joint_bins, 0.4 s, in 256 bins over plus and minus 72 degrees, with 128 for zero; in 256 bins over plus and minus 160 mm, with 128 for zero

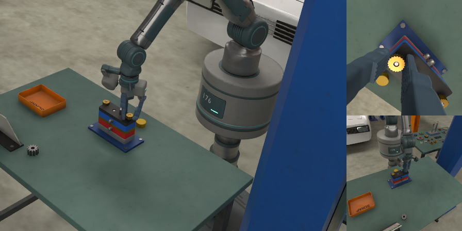R joints 1 40 100 0 40 139, 596 -6 123, 0 0 -100, 65 -76 0, 24. Torso joints 244. Base. Camera 1520 1193 1170, -57 -60 -56, -77 63 12

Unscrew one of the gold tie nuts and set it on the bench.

126 128 127 127 129 41 0 128 128 128 128
